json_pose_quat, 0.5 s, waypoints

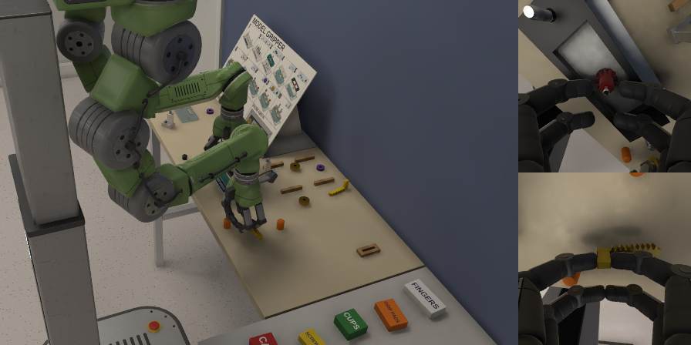R 319 -96 32, 0 0 -100, 19 -98 0, 8, tips 18 -12 130, 18 12 131, -18 7 128, -18 -7 128. L 368 110 72, 0 1 -100, 77 -64 -1, 22, tips 18 20 131, 18 -19 131, -18 -17 130, -18 18 130. Base. Camera -191 -1096 1050, 38 70 -60, 90 -43 8
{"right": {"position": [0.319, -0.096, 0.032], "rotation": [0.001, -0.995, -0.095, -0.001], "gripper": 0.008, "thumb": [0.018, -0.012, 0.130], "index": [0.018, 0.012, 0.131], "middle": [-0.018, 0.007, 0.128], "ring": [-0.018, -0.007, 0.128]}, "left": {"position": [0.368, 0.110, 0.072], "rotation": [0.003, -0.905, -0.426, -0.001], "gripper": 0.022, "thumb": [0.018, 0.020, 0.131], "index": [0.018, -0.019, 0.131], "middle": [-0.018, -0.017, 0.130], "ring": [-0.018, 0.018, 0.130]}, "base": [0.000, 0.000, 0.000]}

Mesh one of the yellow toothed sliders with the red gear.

{"right": {"position": [0.302, 0.029, 0.074], "rotation": [0.002, -0.999, -0.046, 0.003], "gripper": 0.000, "thumb": [0.018, -0.009, 0.129], "index": [0.018, 0.006, 0.128], "middle": [-0.018, 0.006, 0.128], "ring": [-0.018, -0.005, 0.128]}, "left": {"position": [0.373, 0.202, 0.113], "rotation": [0.001, -0.865, -0.501, -0.002], "gripper": 0.055, "thumb": [0.019, 0.035, 0.135], "index": [0.018, -0.035, 0.136], "middle": [-0.018, -0.036, 0.135], "ring": [-0.018, 0.035, 0.135]}}
